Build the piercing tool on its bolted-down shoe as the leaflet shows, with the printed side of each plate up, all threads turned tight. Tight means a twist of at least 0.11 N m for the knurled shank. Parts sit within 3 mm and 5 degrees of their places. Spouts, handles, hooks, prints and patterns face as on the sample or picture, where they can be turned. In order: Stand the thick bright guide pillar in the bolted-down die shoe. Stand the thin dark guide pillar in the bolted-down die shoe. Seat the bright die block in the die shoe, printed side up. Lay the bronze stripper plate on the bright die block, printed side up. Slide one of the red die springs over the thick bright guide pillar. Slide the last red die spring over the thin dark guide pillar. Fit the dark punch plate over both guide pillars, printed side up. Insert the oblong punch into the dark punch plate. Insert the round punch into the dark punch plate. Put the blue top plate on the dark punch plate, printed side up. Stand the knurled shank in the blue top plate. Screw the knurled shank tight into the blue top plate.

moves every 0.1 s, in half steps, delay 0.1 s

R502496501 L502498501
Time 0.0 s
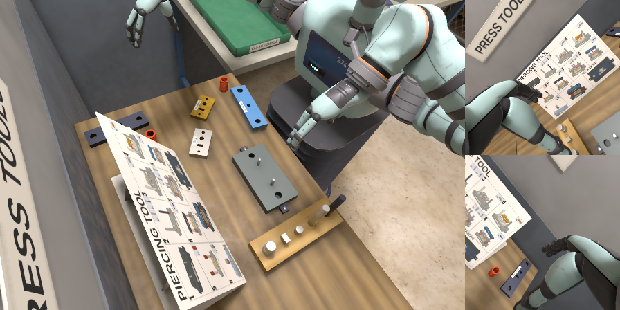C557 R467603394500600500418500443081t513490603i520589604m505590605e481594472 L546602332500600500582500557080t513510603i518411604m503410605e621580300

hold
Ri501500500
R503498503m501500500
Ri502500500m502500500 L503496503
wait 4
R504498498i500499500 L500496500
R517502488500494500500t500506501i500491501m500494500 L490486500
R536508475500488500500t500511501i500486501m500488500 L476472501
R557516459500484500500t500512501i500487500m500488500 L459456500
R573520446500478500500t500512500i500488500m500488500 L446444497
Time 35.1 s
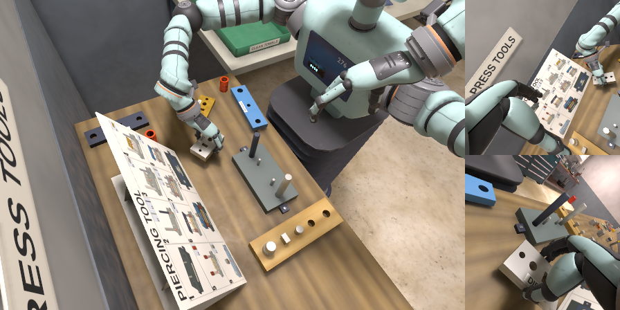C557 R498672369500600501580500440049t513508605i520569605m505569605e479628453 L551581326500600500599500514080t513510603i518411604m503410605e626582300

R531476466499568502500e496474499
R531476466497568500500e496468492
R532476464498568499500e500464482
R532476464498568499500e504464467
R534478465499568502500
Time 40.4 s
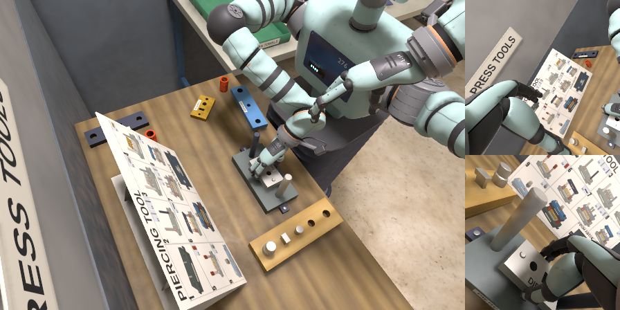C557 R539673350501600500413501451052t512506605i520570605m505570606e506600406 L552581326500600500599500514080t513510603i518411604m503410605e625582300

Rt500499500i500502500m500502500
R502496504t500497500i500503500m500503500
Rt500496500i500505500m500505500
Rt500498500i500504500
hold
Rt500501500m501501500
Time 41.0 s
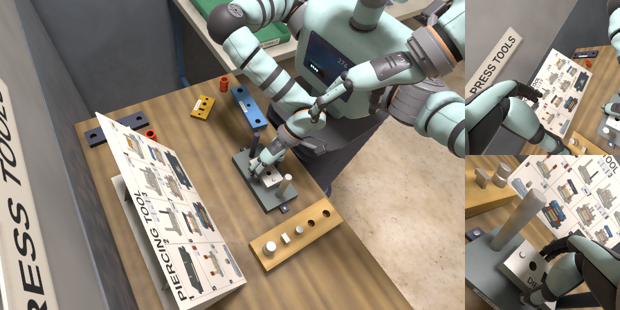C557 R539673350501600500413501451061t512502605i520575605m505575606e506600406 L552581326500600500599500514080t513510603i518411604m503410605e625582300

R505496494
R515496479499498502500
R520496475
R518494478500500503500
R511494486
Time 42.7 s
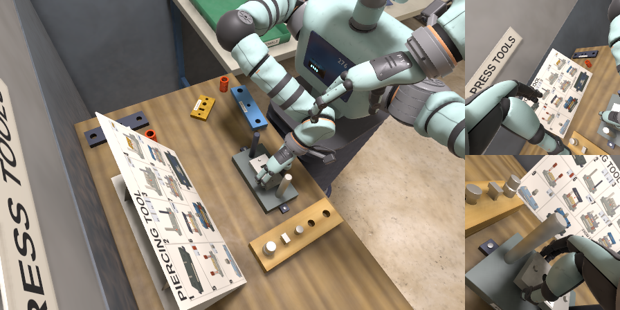C557 R543673344500600500413500450051t513507605i520571605m506571605e512601401 L552581326500600500599500514080t513510603i518411604m503410605e625582300

hold
Rt503540488i499478496m499478494
Ri499478496
Rm500478494
R502498504
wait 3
R500502503
R500508503
R502512504
R502514504
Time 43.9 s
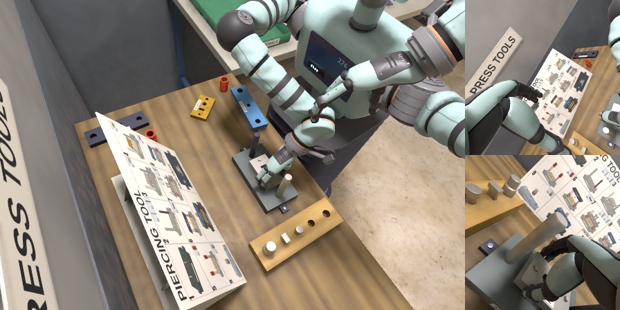C557 R543673344500600500413500450048t512509605i520569605m506569605e512601401 L552581327500600500599500514080t513510603i518411604m503410605e625582300

R500516503
R500516503
R500516503
R502516504
R500518503501500498500
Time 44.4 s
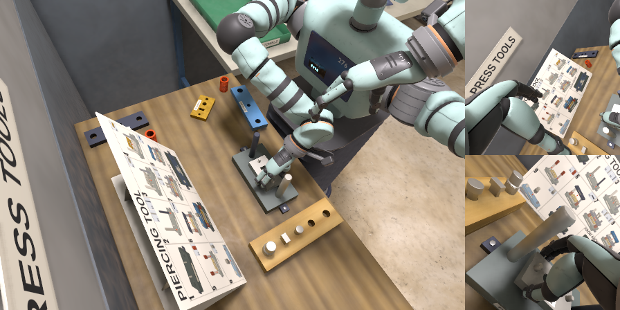C557 R543675344499600500413499450048t512509605i520569605m506569605e512603401 L552581327500600500599500514080t513510603i518411604m503410605e625582300

hold
R502516504
hold
R502514504t503533492i499483497m499483496
R502506504t501513499i499493500m500493499
R502498504t500499500i500501500m500500501
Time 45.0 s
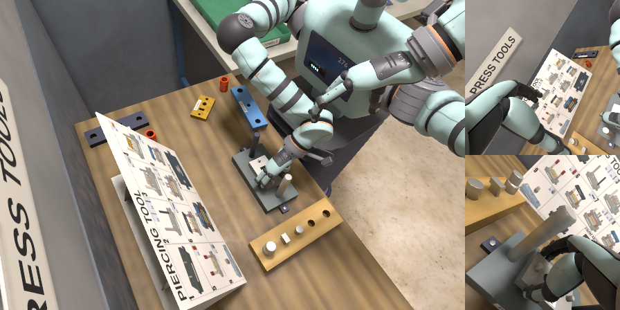C557 R543675344500600500413500451048t512508605i520569605m506569605e512603401 L552581327500600500599500514080t513510603i518411604m503410605e625582300

R502496504t500499500i500501500m500501500
Rt500499500i500502500m500501500
R502496504t500499500i500502500m500502500
R500494503t500495500i500505500m500504500
R500478503t500492499i500509500m500510500
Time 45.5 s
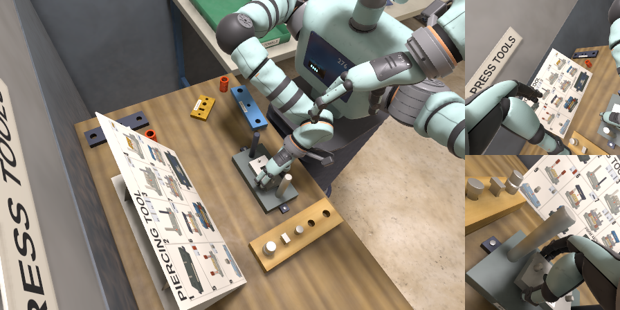C557 R543675344500600500413500451054t512505605i520572605m506572605e512602401 L552581326500600500599500514080t513510603i518411604m503410605e625582300

R500458503t501497500i500505500m500506500
R499432504t501497500i500505500m500506500
R498410506500498500500i500501500m499501500e491452521
R491400514500488500500t500499500e475456534
R481400526500478500500i500499500m500499500
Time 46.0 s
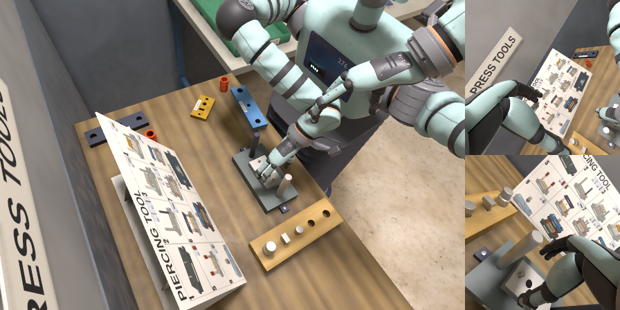C557 R543661344500600500413500450069t513499604i520580605m506581605e511593404 L552581326500600501599500514080t513510603i518411604m503410605e625582300

R469418544500462500500m500499500
R458440561500446500500
R450470570500436500500
R447496573500434500500
R449516575501434498500e423598618
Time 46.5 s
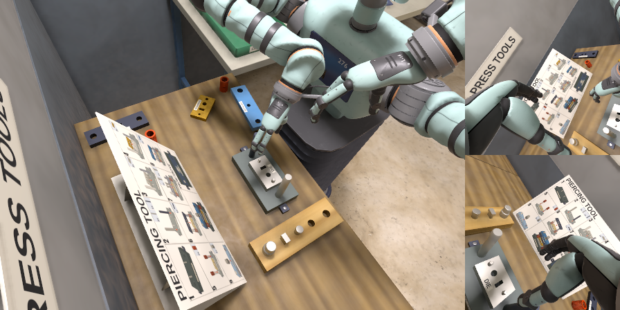C557 R533642356500600499441500419068t513499604i520580605m505580605e491592426 L552581326500600501599500514080t513510603i518411604m503410605e625582300

R450528573503432500500e441606622
R450534573502432501500e460594630
R450534573500434500500e480578628
R450532573501434498500e496564618
R450534573501432498500
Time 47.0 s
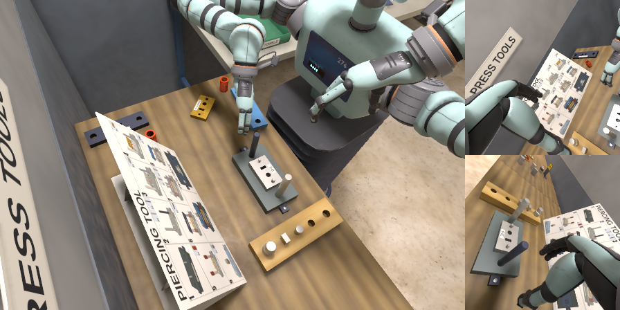C557 R519649376500600500501500400068t513499604i520580605m505580605e477616461 L551581326500600501599500514080t513510603i518411604m503410605e625582300

R449534572500432500500
R449534572500434500500
R452534571501434498500
R452536571503432500500
R450540570502432501500
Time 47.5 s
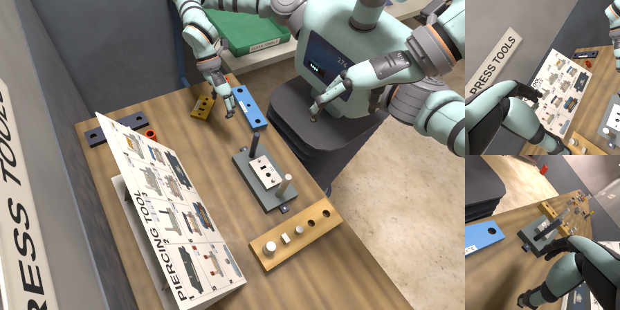C557 R505659396501600499561499421068t513499604i520580605m505580605e481626485 L551581327500600500599500514080t513510603i518411604m503410605e625582300

R451544569503436500500
R462544559503446500500
R470544546502456501500
R481538529502472501500
R493528515503486500500
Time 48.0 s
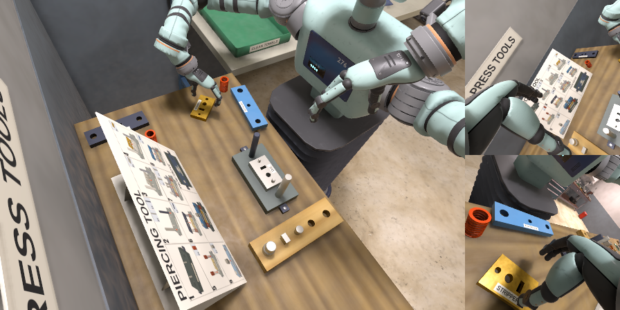C557 R493671413500600499593499464068t513499604i520580605m505580605e483630490 L551581327500600500599500514080t513510603i518411604m503410605e625582300

R498514506
R502504501
hold
hold
hold
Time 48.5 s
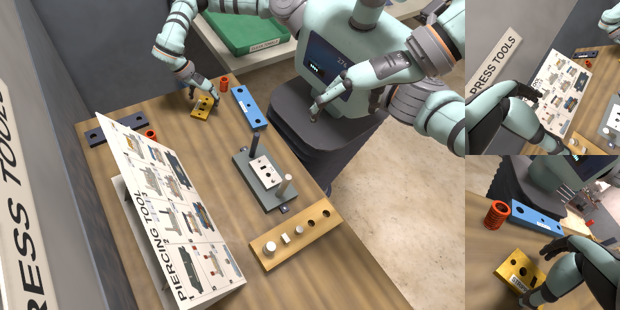C557 R492675415500600501595500470068t513499604i520580605m505580605e483632489 L551581327500600500599500514080t513510603i518411604m503410605e625582300

hold
hold
R501498498
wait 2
R503508500
R503520500499500502500
R502524501
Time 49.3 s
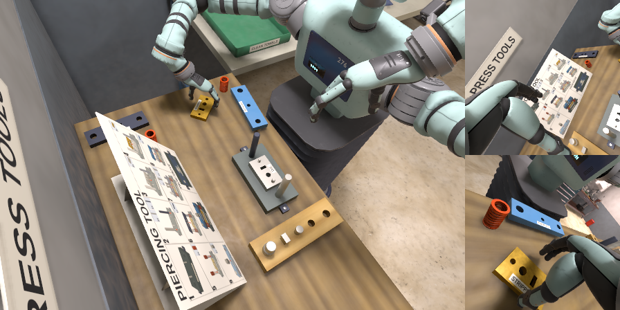C557 R492676414500600501595500470068t513499604i520580605m505580605e483633489 L551581327500600500599500514080t513510603i518411604m503410605e625582300

R500522503
R502518501
R502512501
R502504501
hold
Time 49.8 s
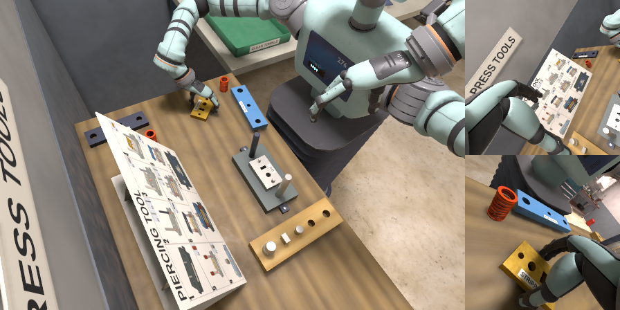C557 R492682414500600500595500470068t513499604i520580605m505580605e484636489 L551581327500600500599500514080t513510603i518411604m503410605e625582300

R503498500
Rt500505500i500495500m500495500
hold
Rt500505500i500495500m500495500
Rt500505500i500495500m500495500
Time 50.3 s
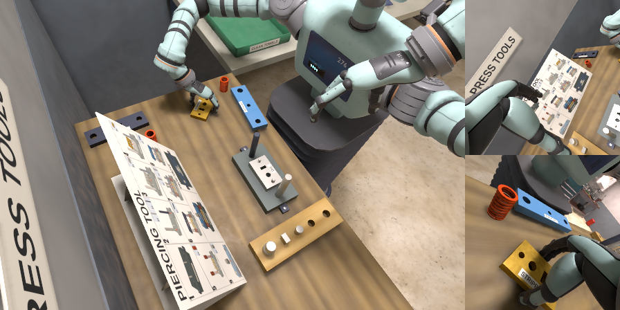C557 R492683414500600500595500470063t513501604i520577605m505577605e484637489 L551581327500600500599500514080t513510603i518411604m503410605e625582300

Rt500505500i500495500m500495500
Rt500505500i500495500m500495500
Rt500499500i500495500m500495500
Rt500505500i500498500m500498500
Rt501514499i499495500m500495499
